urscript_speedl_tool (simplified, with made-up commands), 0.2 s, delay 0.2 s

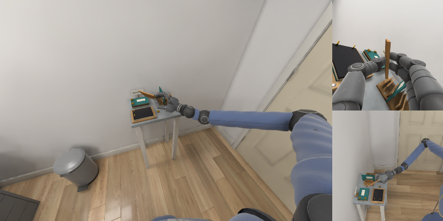R -69 459 675, -81 0 58, 47 -60 65, 2, tips 0 -13 176, 15 11 178, -15 11 178. Base. Camera 588, 0 65 76, 100 0 0

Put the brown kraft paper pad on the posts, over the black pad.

speedl(in_tool([0.013, -0.030, 0.020, 0.45, 0.49, -0.67]), a=5)
rq_move(255)
set_thumb([0.000, 0.000, 0.000])
set_index([0.000, 0.000, 0.000])
set_middle([0.000, 0.000, 0.000])
set_base([0.000, 0.000, 0.00])
